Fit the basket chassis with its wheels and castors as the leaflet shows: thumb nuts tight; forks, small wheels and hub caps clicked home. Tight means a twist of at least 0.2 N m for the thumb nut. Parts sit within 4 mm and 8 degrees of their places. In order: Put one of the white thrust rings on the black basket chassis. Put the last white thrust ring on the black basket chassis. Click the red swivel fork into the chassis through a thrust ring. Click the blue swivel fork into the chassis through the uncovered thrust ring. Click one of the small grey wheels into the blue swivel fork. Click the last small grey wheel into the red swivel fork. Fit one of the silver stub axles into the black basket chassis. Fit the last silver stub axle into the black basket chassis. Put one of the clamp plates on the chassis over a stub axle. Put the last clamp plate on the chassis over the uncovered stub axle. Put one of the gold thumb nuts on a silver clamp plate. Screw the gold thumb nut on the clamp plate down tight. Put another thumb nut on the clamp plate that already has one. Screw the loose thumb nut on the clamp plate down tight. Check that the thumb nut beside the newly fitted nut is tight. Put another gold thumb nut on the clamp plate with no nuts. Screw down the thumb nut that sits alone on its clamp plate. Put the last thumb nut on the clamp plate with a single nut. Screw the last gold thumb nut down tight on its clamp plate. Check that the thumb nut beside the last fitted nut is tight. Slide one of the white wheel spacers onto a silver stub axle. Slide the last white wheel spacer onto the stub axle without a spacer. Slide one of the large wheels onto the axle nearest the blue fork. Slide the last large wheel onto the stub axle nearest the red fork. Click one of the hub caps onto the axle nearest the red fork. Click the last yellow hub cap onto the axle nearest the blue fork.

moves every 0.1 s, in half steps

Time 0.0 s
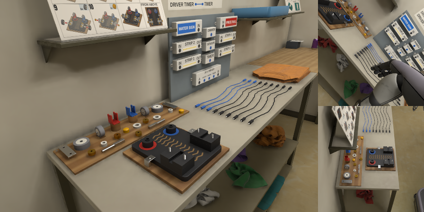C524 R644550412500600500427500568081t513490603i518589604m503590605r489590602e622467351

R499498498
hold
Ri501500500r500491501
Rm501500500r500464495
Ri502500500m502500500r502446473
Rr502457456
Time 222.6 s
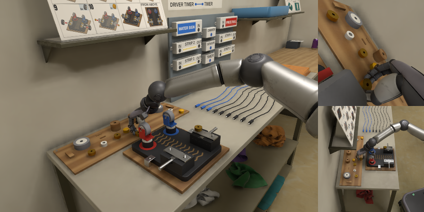C524 R476603427501600500418500557021t513521604i520554606m505554606r492534555e565539394

Rt501510498m500496498
Ri500495499m500495498
Rt500509498r500500498
Rr500500498
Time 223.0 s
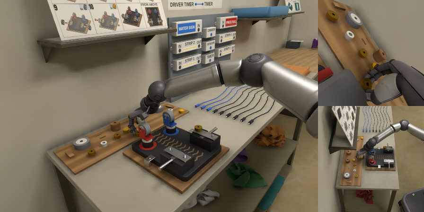C524 R476603427501600500418500557019t513523604i520554606m505554605r492534552e565539394

Rt500510497r500500498
Ri499495498m500494498r500500498
Rr500500498
R501492497t501511497r500501498
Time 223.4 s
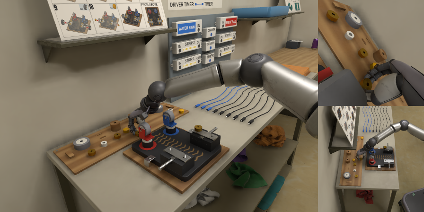C524 R476603427501600500418500557019t513523604i520554605m505553605r492534549e565539394

R502462496501498502500i499495499
R508430494501490502500r500501499
R526412485500468500500t501512497i499494499r500501499
R545414474500440500500i499494498
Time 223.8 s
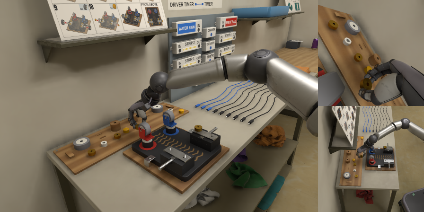C524 R478593426500600500413500549019t513523604i520554605m505554605r492535548e568536394

R566424465499412498500
R578432459500392500500t501513497m500493498r499501499e584528513
R585436454498382501500
R588440452498376501500
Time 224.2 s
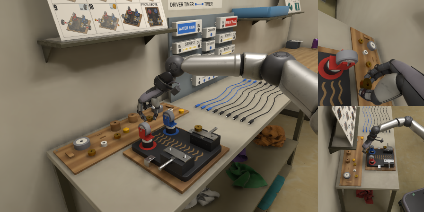C524 R488584421501600500400501505019t513523604i520554605m506553606r491536547e580539396

R588446452498374501500
R588452452498374501500
R590460451498374501500
R590468451498374501500
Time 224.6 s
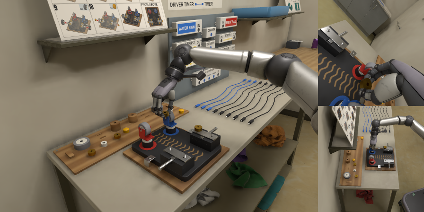C524 R503576413500600501424501436019t513523604i520554605m506553606r491536547e584540397

R590476451498374501500
R588484452497374499500
R588492452499374498500e491502501
R587500453499376498500e497508502
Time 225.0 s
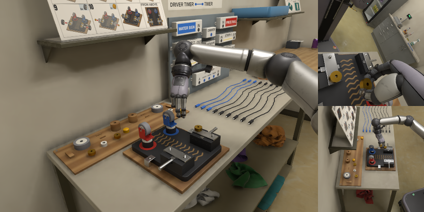C524 R516574407499600501472501404019t513523604i520554605m506553606r491536547e584540396

R582504456499386498500
R572506460501398497500
R567508464499408496500e515474494
R567512464501406497500e519450489
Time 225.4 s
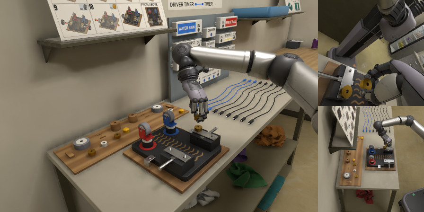C524 R529575401499600501535501406019t513523604i520554605m506553606r491536547e586540397

R569518463501406497500e528436484
R559534469501422497500e524450486
R541546479499448498500t502513497m499493497e513470491
R524540489499472498500
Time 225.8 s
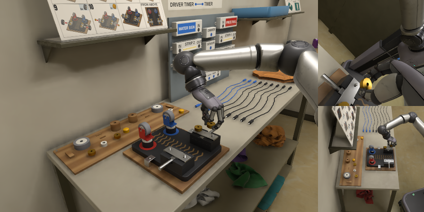C524 R537581396499600501568501427019t513523604i520554605m505553606r491536547e589532394

hold
hold
R501502497
hold
hold
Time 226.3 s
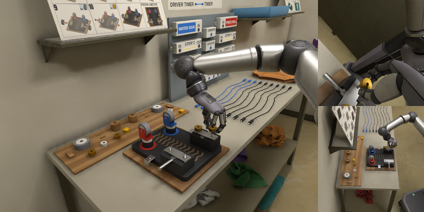C524 R538583396500600501571501430018t514523605i520554605m505553605r491536547e590532394

R500506500
R500512500
R500516500500498500500
R502516499
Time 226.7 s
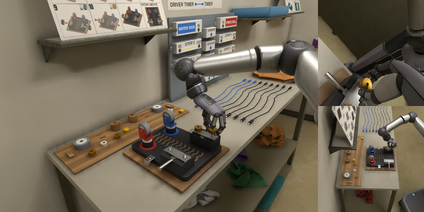C524 R538585396500600501571501430018t514523605i520554605m505553605r491536547e590532394

hold
R501506497
hold
hold
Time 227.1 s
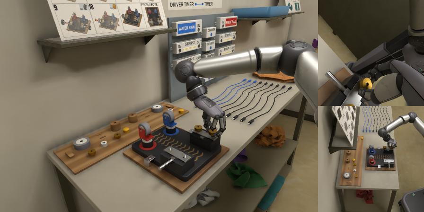C524 R538586396500600500572501430018t514523605i520554605m505553605r491536547e590532395

hold
hold
R499500498t500513496
R499502498
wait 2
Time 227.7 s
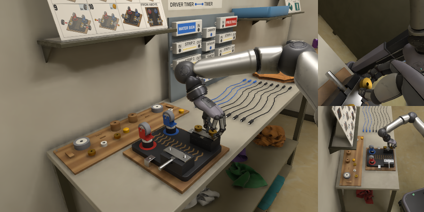C524 R538586396500600500572501430018t513523604i520554605m505553605r491536547e590532395

R499500498
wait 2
R499500498500546500500
R499500498501590502500
R499500498501626502500
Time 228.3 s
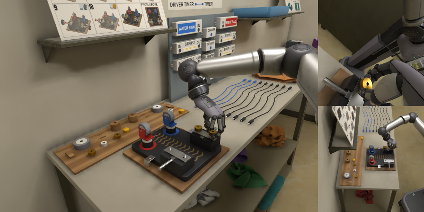C524 R538586396499600501551502414018t513523604i520554605m505553605r491536547e592534395

R499500498500640500500
R498500497497646499500
R498500497497648499500e592648476
R498500497498650501500
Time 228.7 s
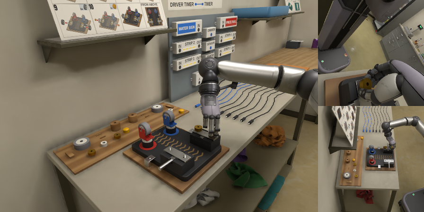C524 R538587396500600502486502401018t513523604i520554605m505553605r491536547e606551394

R499500498500650500500
R499500498500652500500m500495499
R499500498498652501500
R500500500498652501500e553580440
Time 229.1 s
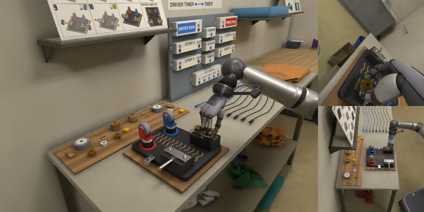C524 R538587396502600501413502450018t512522604i520553605m505553606r491536547e617571386

R500500500500650500500
R499500498500650500500e532540459
R499500498501648502500
R501500497501648502500
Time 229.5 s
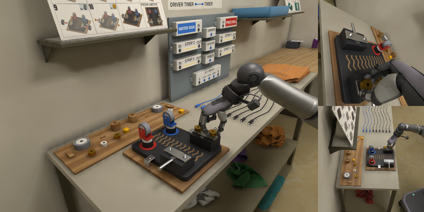C524 R538587396503600499404503528018t511523604i520553605m505553606r491536547e623578379

R501500497503650501500
R499500498503650501500t504513497m500494497e470442545
R498500497503650501500
R498500497503650501500
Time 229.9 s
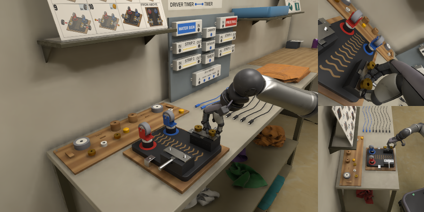C524 R538587396501600497453503588018t511523604i520554605m505554605r491536547e620571384

R498500497504642499500
R499500498506606498500
hold
hold
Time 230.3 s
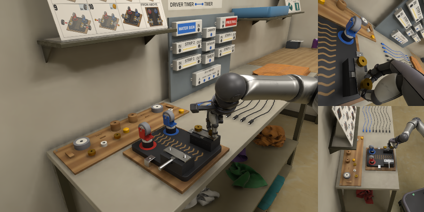C524 R538587396499600499506501600019t511523604i520554605m505554605r491536547e610556392

hold
hold
hold
R498498497t503509498i499495499m500494498
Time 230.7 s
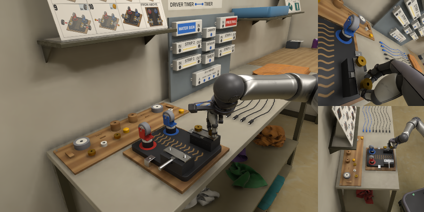C524 R538587396500600499508501600019t512523604i520554605m505554605r491536547e609554393

R498498497499494498500t501503500i500498500m500498500
R498498497500456500500t500499500i500501500m500501500
R498498497500412500500t500498500i500502500m500502500
R498500497501378502500t500497500i500503500m500503500
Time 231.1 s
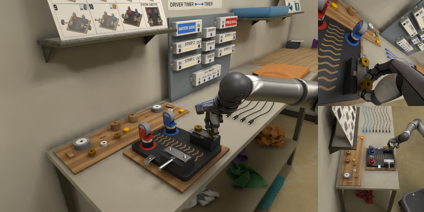C524 R538587396501600498490502599022t512522604i520556605m505556606r491536547e612559391

R499498498503360501500t500496500i500503500m500503500
R500498500504354502500t500497500
R500498500504352502500m500501499
R501498502502352503500m500502500r500499503e522550461
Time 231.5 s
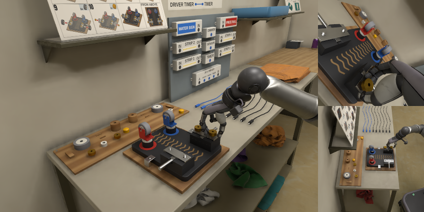C524 R538587396502600498424503565028t512519604i520559605m505559606r491536547e623575381

R501498502502352503500m500501500r500499504
R498496501501350504500t501500500i500501500r500499504e485502510
R497496499501350504500r501499505
R497496499501350504500
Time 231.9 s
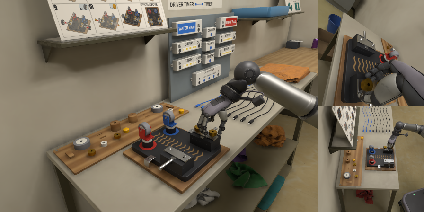C524 R538587396502600499400502491029t512518604i520560605m505560606r491535551e622577380

R497498499499350503500r500499504
R499498498499350503500
R499496498499350503500
R497496499497352502500
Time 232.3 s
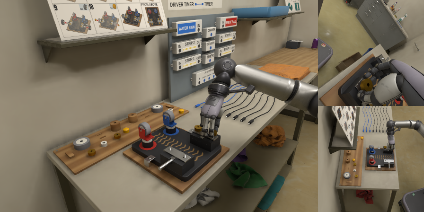C524 R538587396501600501446501416029t513518604i520560605m505560606r491534555e614564389

R497496499498352501500
R499498498498352501500
R499498498498352501500t500504500i499495500m500495500
R499498498497352499500t500505500m500494500
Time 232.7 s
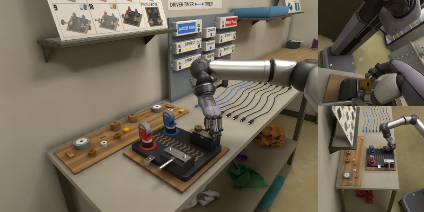C524 R538587396500600501513501401028t513519604i520559605m505559606r491534555e601544395

R499498498497358499500t500505500i500495500m500494500
R498498497497394499500t500504500i500497500m500494499
R499498498497446499500t500502500m500498499
R499498498500518500500t499507498i499496499m500496498r500500499
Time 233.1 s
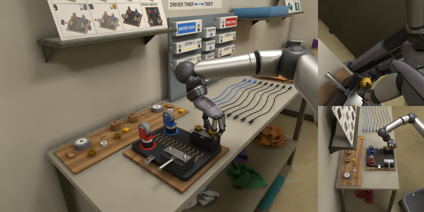C524 R538587396500600500568499427021t514522605i520556606m505555606r491534555e590535395

R499498498500578500500t499509497r500500497
R501498497501620502500t499510497i499494498m500494498
R501498497500638500500m500493498
R501498497500646500500r500500498
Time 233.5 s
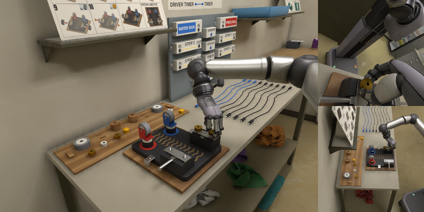C524 R538587397500600501525501403019t512523604i520555605m505555606r491534553e599542395

R498498497497648499500r500500498
R498498497498650501500t502511497m500492497r500500498e587636460
R498498497498650501500t503513497i499494499r500500498
R499498498498650501500r500501498
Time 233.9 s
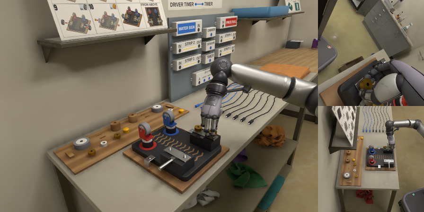C524 R538587396500600501440501420019t512522604i520554605m505554606r491534550e613562390

R499496498498650501500r500501498
R499496498498650501500t502515496r500501498e553578440
R499498498498650501500
R499498498500650500500e534540458
